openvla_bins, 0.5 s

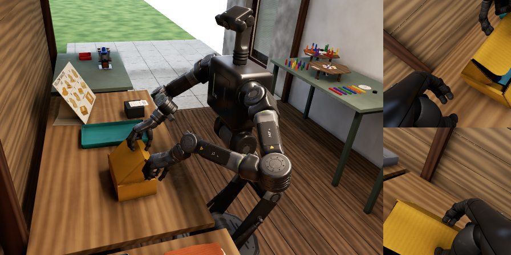R -229 91 1370, -19 96 21, -89 -7 -46, 46, tips 14 17 124, 24 77 125, 6 79 125, -10 41 62, -21 39 56. L -141 191 1201, -23 84 49, 97 22 7, 25, tips 15 -27 124, 23 -67 125, 6 -67 125, -10 -40 66, -21 -39 59. Base. Camera 1728, 5 -87 -48

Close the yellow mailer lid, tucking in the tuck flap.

128 138 134 104 100 179 65 128 131 127 128 125 127 128 127 127 128 128 128 128 128 128 128 128 128 128 128 128 66 128 128 128 128 128 128 128 128 128 128 128 128 128 128 128 128 128 128
